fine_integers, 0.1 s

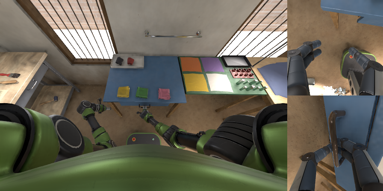R 471 -13 672, 82 -1 -57, 57 -1 82, 0, tips 0 -5 142, 12 1 143, -12 2 143. L 384 364 852, 25 10 -96, 6 -99 -9, 65, tips 0 42 145, 12 -40 146, -12 -40 146. Base. Head 0 63. Camera 98 1 1705, 45 0 -89, 0 -100 0
47115,-1296,67227,16511,16287,8475,0,0,-500,14192,1152,127,14318,-1151,155,14321,38365,36374,85224,-30225,-717,-3931,6473,0,4157,14521,1151,-4026,14633,-1152,-4025,14614,0,0,0,7,11007

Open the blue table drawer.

45590,-1244,67457,16517,16293,8489,0,0,1714,12751,1151,-1287,13442,-1152,-1233,13517,38327,36374,85230,-30219,-716,-3944,6500,0,4130,14523,1152,-4051,14636,-1151,-4004,14617,-6,1,2,25,11003
